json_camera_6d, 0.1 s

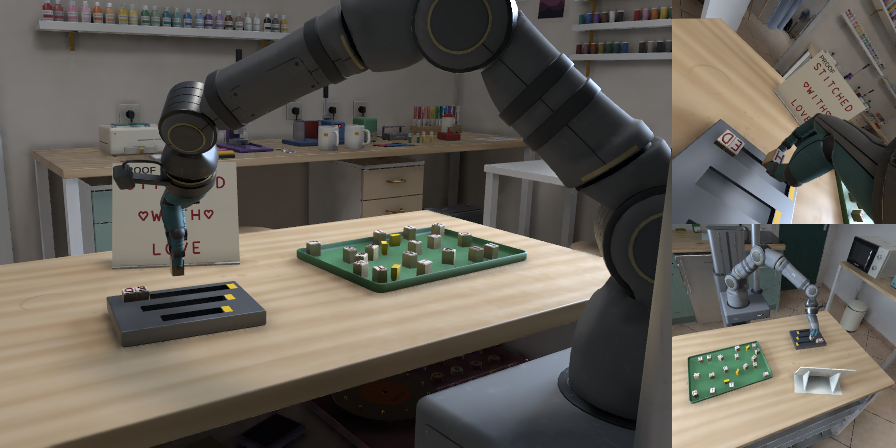R -209 44 862, -1 97 22, -33 -21 92, 7, tips 13 25 104, 14 53 105, 5 38 53. Base. Camera 307, 1 -97 -22
{"arm": {"position": [-0.209, 0.044, 0.862], "rotation": [-0.942, 0.065, -0.329, -0.335, -0.214, 0.918], "gripper": 0.007, "thumb": [0.013, 0.025, 0.104], "index": [0.014, 0.053, 0.105], "middle": [0.005, 0.038, 0.053]}, "base": [0.000, 0.000, 0.000]}

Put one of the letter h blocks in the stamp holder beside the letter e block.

{"arm": {"position": [-0.228, 0.048, 0.851], "rotation": [-0.908, 0.076, -0.411, -0.418, -0.207, 0.885], "gripper": 0.000, "thumb": [0.015, 0.038, 0.100], "index": [0.015, 0.041, 0.101], "middle": [0.005, 0.038, 0.053]}, "base": [0.000, 0.000, 0.000]}
